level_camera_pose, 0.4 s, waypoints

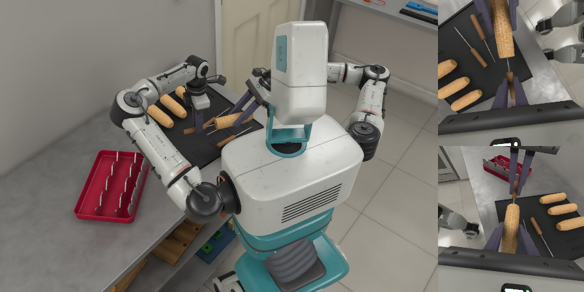R 41 1014 1070, -64 73 -24, -34 1 94, 40. L -89 1005 1022, -3 100 -1, 35 0 -94, 15. Base. Camera 1134, -1 73 68, 100 2 0
R510753517436573476466501594040 L478751505497600499535500406015 B500500500

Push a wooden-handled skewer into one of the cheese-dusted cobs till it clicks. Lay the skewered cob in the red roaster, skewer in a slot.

R508752516434571476466501594036 L483751507500600500534500406000
